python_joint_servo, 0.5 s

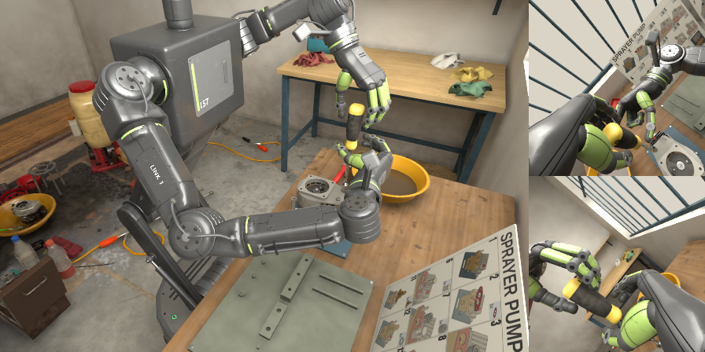R joints 47 20 -35 73 125 -76 15, 464 6 1087, -74 67 0, 67 74 0, 48, tips 15 15 124, 24 78 126, 6 78 125, -10 40 66, -21 39 59. L joints 119 26 -97 111 82 -73 72, 454 10 1149, -1 0 -100, -96 27 1, 46, tips 15 -16 125, 21 -78 125, 4 -78 125, -13 -77 122, -28 -80 109. Torso joints 453. Base. Camera 604 -639 1476, -40 70 -60, 87 48 -2
right.servo_j([0.813, 0.343, -0.610, 1.274, 2.179, -1.323, 0.260])
right.gripper.move(0.048)
right.move_thumb(0.015, 0.015, 0.124)
right.move_index(0.024, 0.078, 0.126)
right.move_middle(0.006, 0.078, 0.125)
right.move_ring(-0.010, 0.040, 0.066)
right.move_little(-0.021, 0.039, 0.059)
left.servo_j([2.085, 0.458, -1.697, 1.930, 1.432, -1.274, 1.263])
left.gripper.move(0.046)
left.move_thumb(0.015, -0.016, 0.125)
left.move_index(0.021, -0.078, 0.125)
left.move_middle(0.004, -0.078, 0.125)
left.move_ring(-0.013, -0.077, 0.122)
left.move_little(-0.028, -0.080, 0.109)
torso.move(0.453)
base.move(0.000, 0.000, 0.000)

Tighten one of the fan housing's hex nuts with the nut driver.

right.servo_j([0.793, 0.346, -0.612, 1.315, 2.168, -1.293, 0.275])
right.move_ring(-0.010, 0.040, 0.065)
left.servo_j([2.084, 0.455, -1.697, 1.927, 1.432, -1.274, 1.263])
left.move_thumb(0.016, -0.016, 0.125)
left.move_index(0.022, -0.078, 0.125)
left.move_middle(0.004, -0.078, 0.126)
left.move_little(-0.028, -0.079, 0.109)
